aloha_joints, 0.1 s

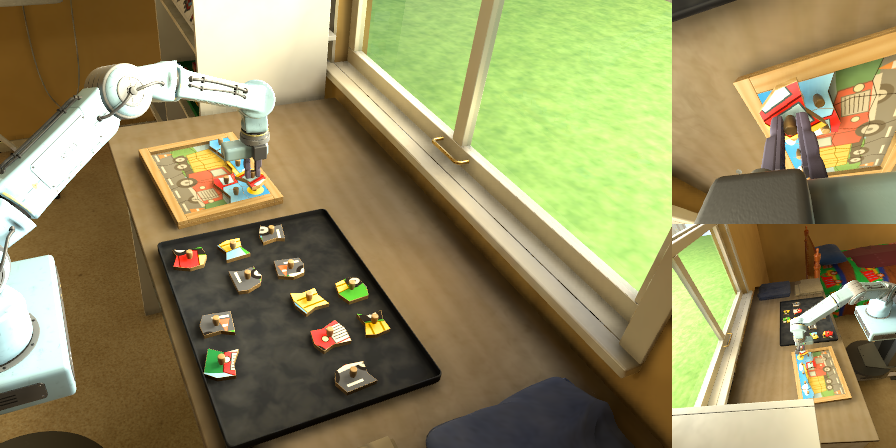R joints -39 62 -27 58 4 77 83, 659 315 849, 0 1 -100, -100 0 0, 13. Torso joints 469. Base. Camera 254 -912 1689, 37 70 -61, 91 -41 7
[-0.676, 1.077, -0.463, 1.004, 0.072, 1.350, 1.441, 0.18, 0.469, 0.000, 0.000, 0.000]

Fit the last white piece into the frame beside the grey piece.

[-0.748, 1.111, -0.510, 0.944, 0.099, 1.399, 1.648, 0.13, 0.469, 0.000, 0.000, 0.000]
